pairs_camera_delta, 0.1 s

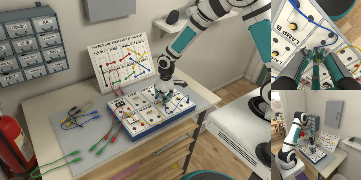R 154 51 1078, 4 76 65, -93 27 -26, 3, tips 0 -10 147, 11 -3 148, 6 8 147, -5 7 147, -9 -3 147. Base. Camera 811, 1 -77 -63

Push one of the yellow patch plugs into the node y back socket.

position x=+2 y=+9 z=+6 rotation rx=-0.2 ry=+0.1 rz=-0.1 grip=-3 thumb thumb_x=+0 thumb_y=+10 thumb_z=-5 index index_x=-6 index_y=+2 index_z=-3 middle middle_x=-4 middle_y=-7 middle_z=-4 ring ring_x=+6 ring_y=-9 ring_z=-6 little little_x=+10 little_y=+3 little_z=-6 | base forward=+0 left=+0 turn_left=+0.0
